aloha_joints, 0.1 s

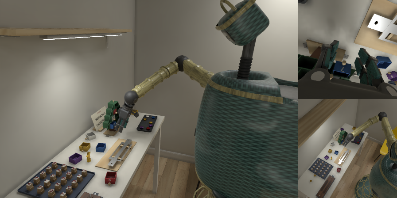R joints 107 48 58 118 -107 -61 69, 711 -189 85, 31 3 -95, -10 99 0, 56. Torso joints 662. Base. Camera 107 846 722, 35 -87 -34, -92 -38 3
[1.872, 0.846, 1.018, 2.067, -1.867, -1.057, 1.199, 0.50, 0.662, 0.000, 0.000, 0.000]

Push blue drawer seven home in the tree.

[1.872, 0.845, 1.019, 2.065, -1.865, -1.057, 1.198, 0.14, 0.662, 0.000, 0.000, 0.000]
